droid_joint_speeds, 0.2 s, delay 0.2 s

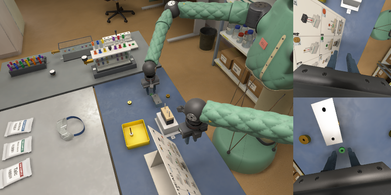R joints 88 42 -106 99 85 -73 -36, 788 -196 829, 0 0 -100, 100 8 0, 35. L joints 118 56 -122 108 101 -77 -40, 748 348 1039, 0 0 -100, -100 -7 0, 29. Torso joints 673. Camera 1017 800 1863, -13 -67 -73, -96 26 -6

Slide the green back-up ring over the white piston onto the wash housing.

[0.00, 0.00, 0.00, 0.00, 0.00, 0.00, 0.00, 0.68, 0.00, 0.00, 0.00, 0.00, 0.00, 0.00, 0.00, 0.74, 0.000]
